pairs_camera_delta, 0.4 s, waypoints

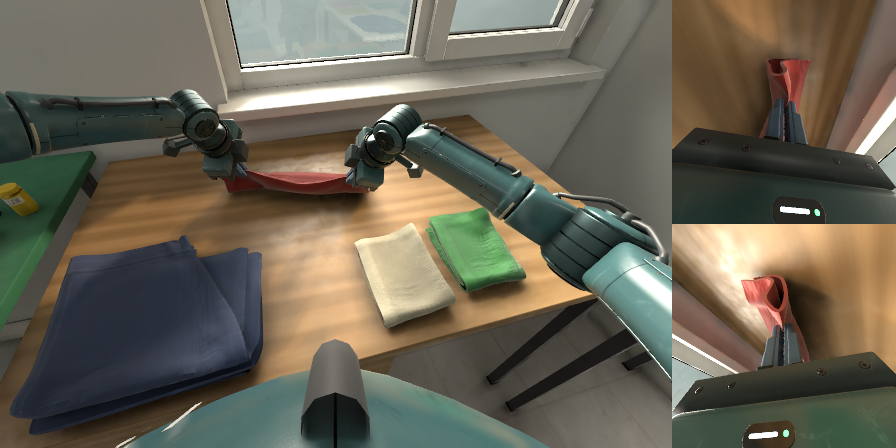R 36 -105 658, -30 21 93, -8 97 -25, 4. L -219 -123 669, 5 24 97, 7 -97 24, 4. Base. Head 0 46. Camera 1229, 0 -70 -72

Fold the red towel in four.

R: position x=-3 y=+33 z=-1 rotation rx=+0.2 ry=-0.1 rz=+0.0 grip=-4 | L: position x=-2 y=+31 z=-1 rotation rx=+0.2 ry=+0.1 rz=+0.0 grip=-4 | base forward=+0 left=+0 turn_left=+0.0
